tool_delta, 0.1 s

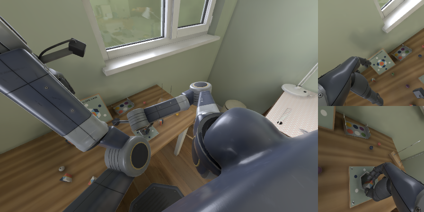R -83 532 317, 4 99 -12, 0 12 99, 23, tips 15 28 125, 24 66 125, 7 66 125, -10 40 66, -21 39 59. L -290 245 256, 0 100 0, 61 0 -79, 96, tips 15 12 123, 23 -106 124, 6 -106 125, -10 -40 69, -22 -38 65. Base. Camera 1327, 0 72 69, 100 0 0

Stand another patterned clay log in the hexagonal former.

Rt500499500i500500500m500500500r500500500l500501499 L500500500t500500500i501500500m500500500r500500498l500500498
